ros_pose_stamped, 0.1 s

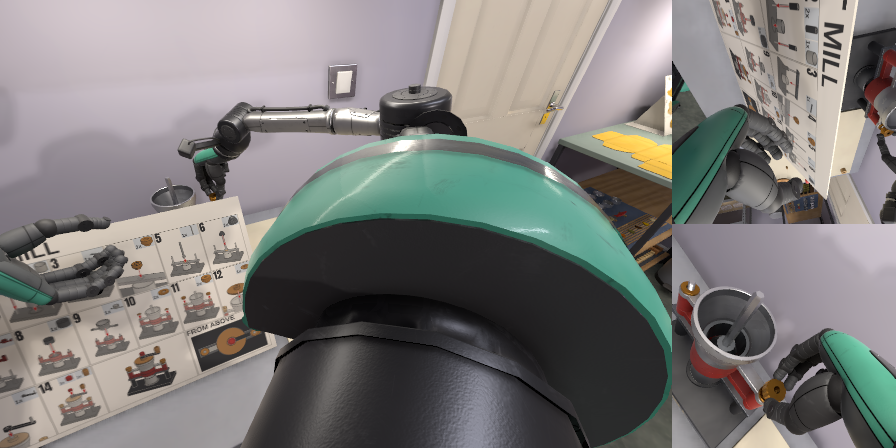R 482 -589 163, 3 0 -100, 94 -33 3, 19, tips 18 27 125, 21 64 126, 5 59 125, -10 42 62, -22 40 56. L 419 -286 283, -27 -95 -17, 1 -18 98, 30, tips 15 -24 124, 21 -69 126, 4 -69 125, -12 -70 122, -28 -72 109. Base. Head -73 38. Camera 44 -83 565, 20 -76 -62, -96 -29 4
right_pose: {position: {x: 0.4818, y: -0.5894, z: 0.1627}, orientation: {x: 0.816, y: 0.577, z: 0.015, w: 0.008}}
right_gripper: {position: 0.0194}
right_thumb: {thumb_x: 0.0185, thumb_y: 0.0268, thumb_z: 0.1245}
right_index: {index_x: 0.0212, index_y: 0.0635, index_z: 0.1259}
right_middle: {middle_x: 0.0047, middle_y: 0.0588, middle_z: 0.1248}
right_ring: {ring_x: -0.0097, ring_y: 0.0422, ring_z: 0.0624}
right_little: {little_x: -0.0220, little_y: 0.0401, little_z: 0.0556}
left_pose: {position: {x: 0.4190, y: -0.2865, z: 0.2834}, orientation: {x: 0.761, y: -0.084, z: -0.110, w: 0.634}}
left_gripper: {position: 0.0297}
left_thumb: {thumb_x: 0.0153, thumb_y: -0.0243, thumb_z: 0.1243}
left_index: {index_x: 0.0209, index_y: -0.0692, index_z: 0.1256}
left_middle: {middle_x: 0.0041, middle_y: -0.0689, middle_z: 0.1254}
left_ring: {ring_x: -0.0124, ring_y: -0.0698, ring_z: 0.1217}
left_little: {little_x: -0.0275, little_y: -0.0720, little_z: 0.1091}
base: {forward: 0.0000, left: 0.0000, turn_left: 0.000}
head: {pan: -1.279, tilt: 0.660}

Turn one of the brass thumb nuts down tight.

right_pose: {position: {x: 0.4822, y: -0.5888, z: 0.1627}, orientation: {x: 0.817, y: 0.577, z: 0.015, w: 0.008}}
right_gripper: {position: 0.0046}
right_thumb: {thumb_x: 0.0205, thumb_y: 0.0268, thumb_z: 0.1245}
right_index: {index_x: 0.0192, index_y: 0.0645, index_z: 0.1259}
right_middle: {middle_x: 0.0027, middle_y: 0.0588, middle_z: 0.1258}
right_ring: {ring_x: -0.0097, ring_y: 0.0422, ring_z: 0.0625}
right_little: {little_x: -0.0218, little_y: 0.0401, little_z: 0.0556}
left_pose: {position: {x: 0.4193, y: -0.2862, z: 0.2834}, orientation: {x: 0.761, y: -0.084, z: -0.110, w: 0.634}}
left_gripper: {position: 0.0299}
left_thumb: {thumb_x: 0.0152, thumb_y: -0.0244, thumb_z: 0.1240}
left_index: {index_x: 0.0209, index_y: -0.0684, index_z: 0.1251}
left_little: {little_x: -0.0275, little_y: -0.0719, little_z: 0.1091}
